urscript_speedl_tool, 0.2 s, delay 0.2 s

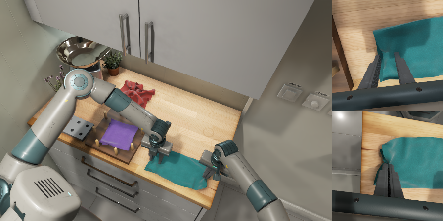R 249 1062 450, -9 99 5, -90 -11 42, 2. L 18 1079 529, 0 100 0, 93 0 -37, 34. Base. Camera 1092, 5 79 61, 100 -6 0

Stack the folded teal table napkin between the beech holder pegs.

speedl(in_tool([0.000, 0.002, 0.000, 0.00, 0.00, 0.00]), a=5) # right
rq_move(247) # right
speedl(in_tool([0.001, 0.011, 0.003, 0.03, 0.02, 0.00]), a=5) # left
rq_move(210) # left
set_base([0.000, 0.000, 0.00])
